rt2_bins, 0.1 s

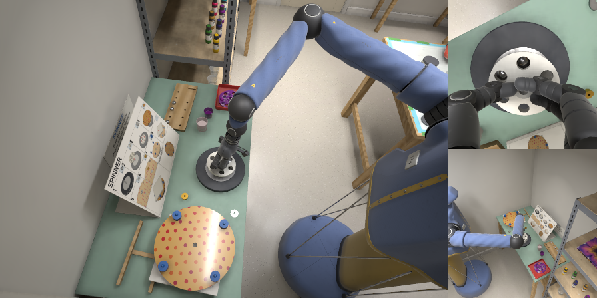R 749 5 77, 10 8 -99, 20 98 9, 8, tips 0 -20 162, 15 -2 152, -15 24 163. Base. Camera 599 550 1114, 14 -50 -85, -93 -37 6

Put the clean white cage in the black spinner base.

0 128 128 125 128 128 128 254 128 128 128 128 128 128 128 128 128 128 128 128
